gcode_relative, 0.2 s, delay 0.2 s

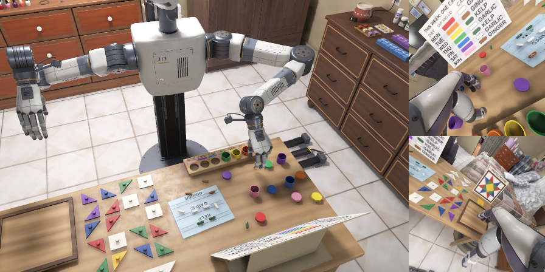R 354 -493 278, 0 0 -100, 100 0 0, 96, tips 15 -12 123, 21 106 124, 4 106 125, -13 107 122, -28 104 102. L 530 224 68, -1 0 -100, -100 -8 1, 46, tips 15 -16 124, 24 -77 125, 6 -77 125, -10 -40 66, -21 -39 60. Base. Camera 1266 -197 1025, -68 20 -71, 27 96 1

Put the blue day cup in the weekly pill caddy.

T2 G91 G1 X29.4 Y32.8 Z-0.5 A0.0 B0.0 C0.0 S45.5
